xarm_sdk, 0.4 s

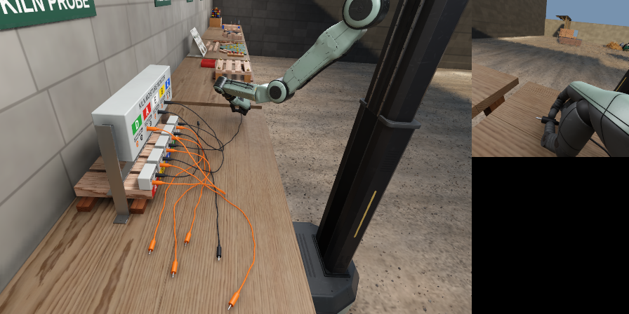R 432 -495 36, 5 -46 -88, -100 -8 -2, 0, tips 23 41 128, 25 67 131, 8 53 78, -13 50 69. Base. Camera 491 939 622, -3 -85 -53, -100 0 6
arm.set_servo_cartesian([432.1, -495.3, 36.2, -179.0, -27.8, -85.7])
arm.set_gripper_position(3)
arm.move_thumb(22.6, 40.5, 128.1)
arm.move_index(25.4, 67.0, 130.5)
arm.move_middle(8.0, 53.1, 77.6)
arm.move_ring(-13.4, 50.0, 69.2)
base.move(0.0, 0.0, 0.0)

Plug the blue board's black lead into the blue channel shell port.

arm.set_servo_cartesian([467.4, -459.7, 78.0, -176.3, -25.6, -71.7])
arm.set_gripper_position(1)
arm.move_thumb(23.6, 49.9, 124.2)
arm.move_index(26.1, 58.5, 126.1)
arm.move_middle(8.0, 53.6, 76.3)
arm.move_ring(-13.4, 51.5, 67.7)
base.move(0.2, 0.0, 0.0)
